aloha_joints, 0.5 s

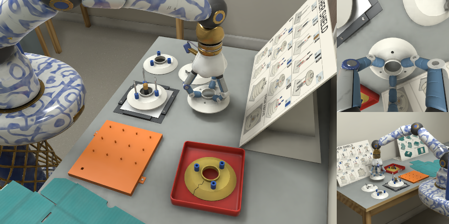R joints 9 54 47 81 -42 63 19, 581 177 41, 1 0 -100, 90 44 1, 39, tips 0 -28 133, 24 14 132, -24 14 132. Torso joints 526. Base. Camera 729 -473 614, -28 67 -69, 94 34 -6
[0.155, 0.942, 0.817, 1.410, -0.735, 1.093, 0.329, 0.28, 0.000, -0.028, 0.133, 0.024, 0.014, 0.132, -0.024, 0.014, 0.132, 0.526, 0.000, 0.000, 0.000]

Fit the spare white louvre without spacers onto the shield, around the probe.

[0.156, 0.929, 0.823, 1.402, -0.723, 1.112, 0.321, 0.17, 0.000, -0.025, 0.131, 0.019, 0.011, 0.130, -0.020, 0.011, 0.130, 0.526, 0.000, 0.000, 0.000]
